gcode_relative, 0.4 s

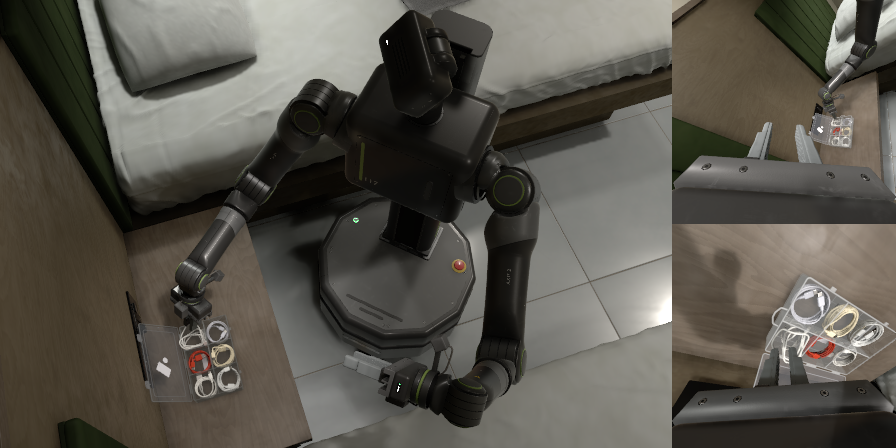R 537 -399 78, 33 -2 -94, 24 97 6, 13. L 574 95 632, 2 -97 -25, -54 20 -82, 33. Camera 894 205 1843, -41 -20 -89, -45 89 1

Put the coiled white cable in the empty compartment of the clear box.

T1 G91 G1 X8.3 Y1.8 Z-18.5 A1.4 B-0.4 C-10.2 S15.1
